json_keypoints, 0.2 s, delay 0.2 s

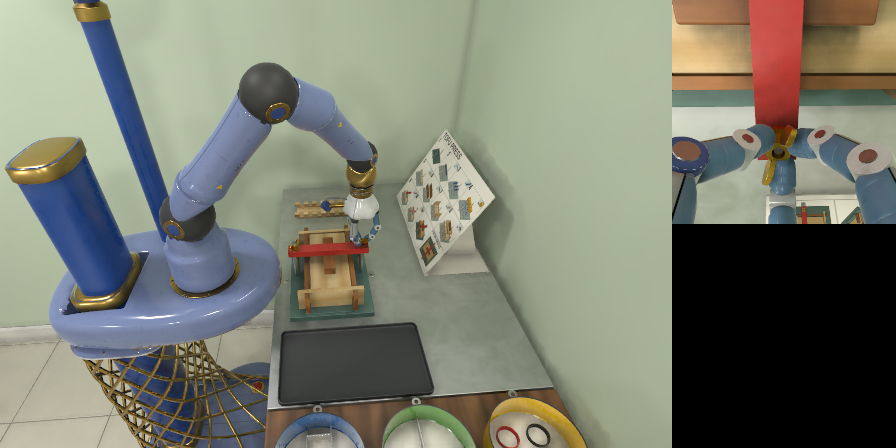R 445 131 138, 0 2 -100, 50 87 2, 10, tips 0 -15 146, 8 5 146, -12 6 146. Base. Camera 337 -696 817, 4 80 -60, 100 -7 -2
{"arm": {"points": [444.1, 128.2, 258.2, 437.0, 118.2, 137.9, 452.0, 144.2, 138.6], "thumb": [0.0, -15.2, 146.3], "index": [8.4, 5.5, 145.8], "middle": [-12.4, 6.0, 146.2]}, "base": [0.0, 0.0, 0.000]}

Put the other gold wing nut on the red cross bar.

{"arm": {"points": [443.6, 128.0, 258.4, 434.9, 115.4, 138.0, 452.6, 146.3, 138.8], "thumb": [0.0, -18.4, 146.7], "index": [11.2, 7.2, 146.3], "middle": [-14.4, 7.1, 146.5]}, "base": [0.0, -0.1, 0.000]}
